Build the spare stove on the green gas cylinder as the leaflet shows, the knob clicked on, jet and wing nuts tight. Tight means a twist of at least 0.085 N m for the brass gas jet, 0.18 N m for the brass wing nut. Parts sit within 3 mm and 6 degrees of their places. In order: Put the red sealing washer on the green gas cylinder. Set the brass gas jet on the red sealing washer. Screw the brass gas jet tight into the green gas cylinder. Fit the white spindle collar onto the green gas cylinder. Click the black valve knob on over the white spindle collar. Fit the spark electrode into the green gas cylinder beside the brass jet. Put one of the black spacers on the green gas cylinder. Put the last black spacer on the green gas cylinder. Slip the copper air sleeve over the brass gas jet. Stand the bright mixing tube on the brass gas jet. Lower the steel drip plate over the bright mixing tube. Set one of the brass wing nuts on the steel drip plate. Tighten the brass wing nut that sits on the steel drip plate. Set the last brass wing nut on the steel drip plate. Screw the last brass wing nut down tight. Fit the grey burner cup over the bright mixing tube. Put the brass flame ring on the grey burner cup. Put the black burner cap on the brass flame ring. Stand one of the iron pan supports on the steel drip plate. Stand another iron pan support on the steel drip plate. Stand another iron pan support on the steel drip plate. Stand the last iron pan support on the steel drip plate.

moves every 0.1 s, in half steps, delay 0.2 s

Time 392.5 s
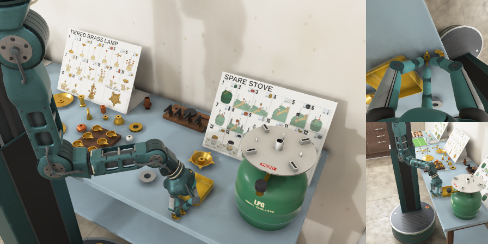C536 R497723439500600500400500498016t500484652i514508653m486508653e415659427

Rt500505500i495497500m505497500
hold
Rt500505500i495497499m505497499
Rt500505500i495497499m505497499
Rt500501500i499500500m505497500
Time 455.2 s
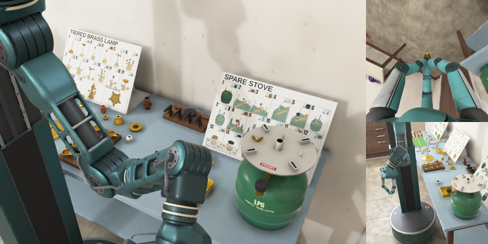C536 R504653332518596479551510586000t500492653i509505652m494503652e458640395

R502472435524510522500i491492494
R504484453522510518500i491492494m505497498
R504492473514506512500i491492494
Ri491492494
R502500501500502500500i491492494m505497497
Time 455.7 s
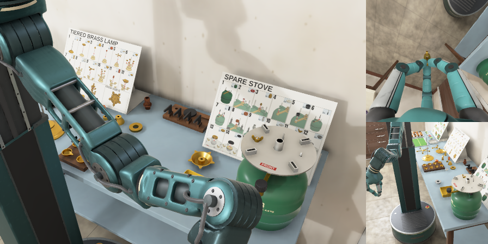C536 R504646314496600501555502584000t500492653i509505653m494503652e470611373

Ri491492494
Ri491492494
Ri491492494
Ri491492494 B501500503
Ri491492494m504497498 B502500512
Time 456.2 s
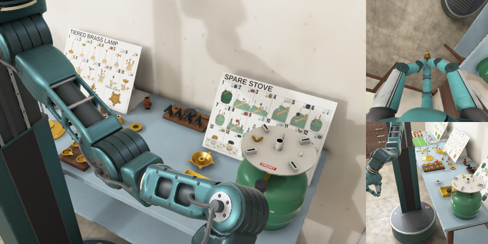C536 R504646314495600502556501583000t500492653i509505653m494503652e471607371

Ri491492494 B504500523
R503500502i491492494 B507500534
Ri491492494 B509500543
R506500502i491492494 B510500552
Ri491492494 B511501560
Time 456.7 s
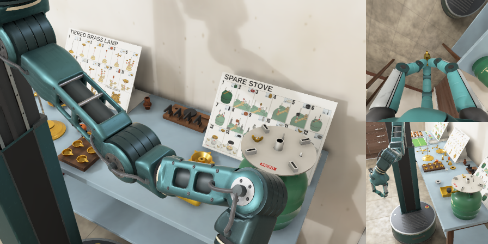C536 R515646321495600501549501587000t500492653i509505653m494504653e476607375

Ri491492494 B513501567
Ri491492494 B514501571
R500500503500498500500i491492494 B515501574
Ri491492494 B516501578
Ri491492494 B516501580
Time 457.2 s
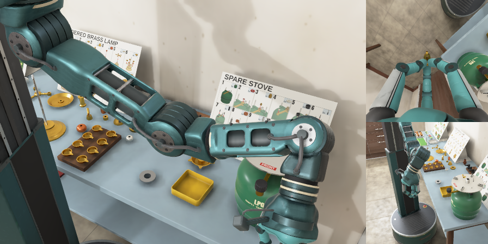C536 R546646351495600500526501597000t500492653i509505653m494504653e495607393

Ri491492494 B515501579
Rt501508496i491492494 B515501577
Rt501508496i491492494 B515501574
Rt501508496i491492494 B514501569
Rt501508496i491492494 B512501563
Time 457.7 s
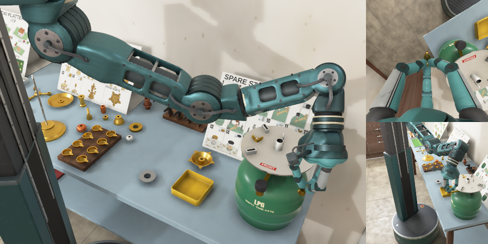C536 R573646395495600499496501600000t500492653i509505653m494504653e511607420

Rt501508496i491492494 B511501555
Rt501508496i491491494 B509501546
Rt501508496i491491494 B507501537
R499498496t501508496i491491494 B506500528
Rt501508496i491491494 B504500517
